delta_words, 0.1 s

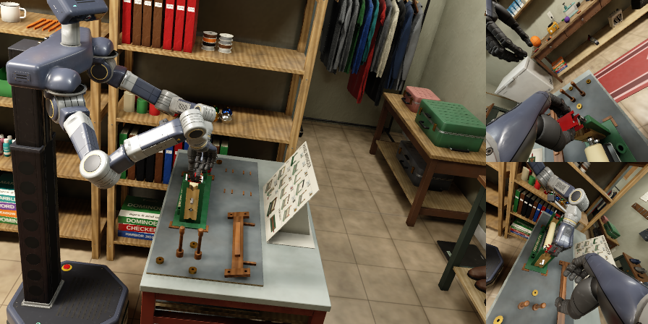R -48 756 1361, -2 100 0, 31 0 95, 42, tips 15 18 124, 21 75 125, 3 76 125, -12 76 122, -27 78 109. L -54 889 1545, 0 100 0, -8 0 100, 14, tips 15 -32 123, 24 -62 124, 6 -62 124, -10 -42 56, -22 -42 51. Base. Camera 1114, 7 46 89, 99 -14 0

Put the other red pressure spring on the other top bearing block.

R right 0t500501500i500499500m500500500l500500500 L left 1 down 2 away 1 tipnear 1 tipright 1 close 14t502484495i498507498m500508497r500500500l501501501 B500500500
